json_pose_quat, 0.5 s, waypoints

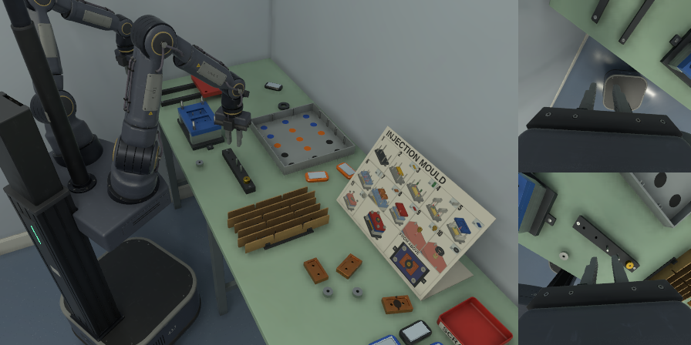R 392 -290 130, 0 0 -100, 27 -96 0, 26. L 442 270 156, 0 -1 -100, 0 -100 1, 30. Base. Camera -502 -1065 1058, 59 44 -67, 60 -80 0
{"right": {"position": [0.392, -0.290, 0.130], "rotation": [0.000, 0.991, 0.135, 0.001], "gripper": 0.026}, "left": {"position": [0.442, 0.270, 0.156], "rotation": [0.004, 1.000, 0.001, -0.002], "gripper": 0.030}, "base": [0.000, 0.000, 0.000]}

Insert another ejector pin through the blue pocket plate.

{"right": {"position": [0.390, -0.299, 0.114], "rotation": [-0.001, 0.990, 0.141, 0.001]}}
